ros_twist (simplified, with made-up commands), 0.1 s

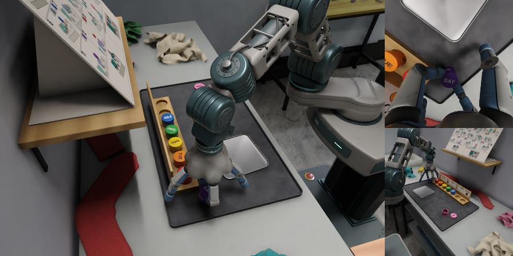R 600 138 46, 0 0 -100, 9 100 0, 32, tips 0 -25 156, 97 0 156, 0 26 156, -97 0 156. Base. Camera 746 526 650, -20 -70 -69, -96 28 -1

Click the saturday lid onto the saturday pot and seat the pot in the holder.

twist: {linear: {x: 0.000, y: 0.001, z: 0.081}, angular: {x: 0.00, y: 0.00, z: 0.00}}
gripper: {position: 0.017}
thumb: {thumb_x: 0.000, thumb_y: 0.000, thumb_z: 0.000}
index: {index_x: 0.000, index_y: 0.000, index_z: 0.000}
middle: {middle_x: 0.000, middle_y: 0.000, middle_z: 0.000}
ring: {ring_x: 0.000, ring_y: 0.000, ring_z: 0.000}
cmd_vel: {linear: {x: 0.000, y: 0.000}, angular: {z: 0.00}}
